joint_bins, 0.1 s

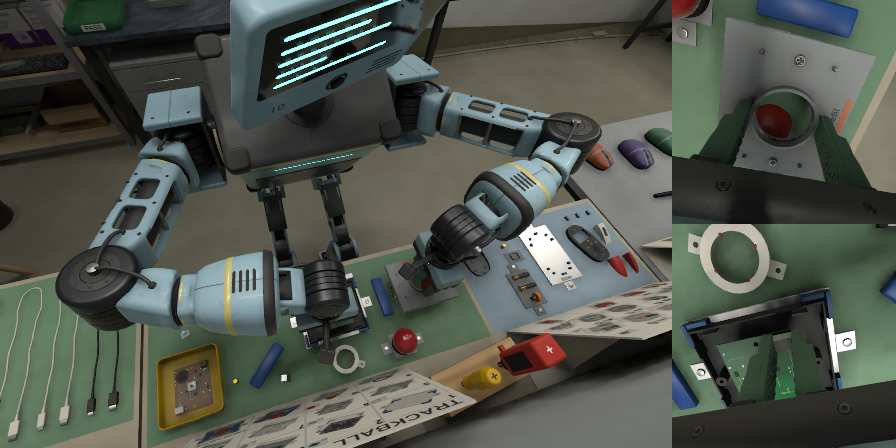R joints 133 23 -98 105 -83 84 -98, 474 -60 49, 1 0 -100, -2 -100 0, 15. L joints 137 45 -98 119 100 -85 -17, 444 174 68, -2 -3 -100, -100 1 2, 57. Torso joints 302. Base. Camera 639 -105 727, -50 17 -85, 29 96 3

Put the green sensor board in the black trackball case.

127 128 127 128 127 127 128 0 128 128 128 128 128 128 128 104 128 128 128 128
